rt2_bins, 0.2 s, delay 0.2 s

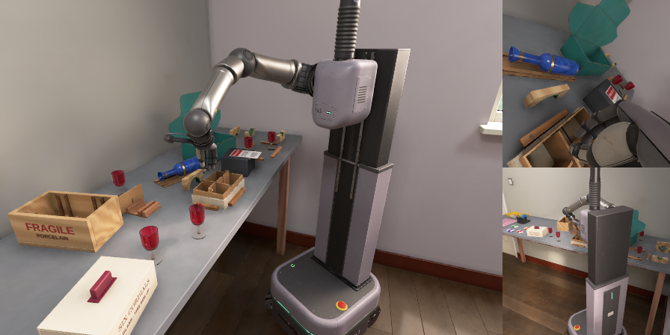R 516 -131 113, 3 -6 -100, -71 -70 2, 7, tips 12 30 104, 17 50 105, 3 48 105, -11 49 102. Base. Camera 886 632 468, -54 -75 -39, -81 59 0

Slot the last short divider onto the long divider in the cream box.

0 143 121 129 121 123 156 197 128 128 128 128 128 128 128 128 128 128 128 128 128 128 128
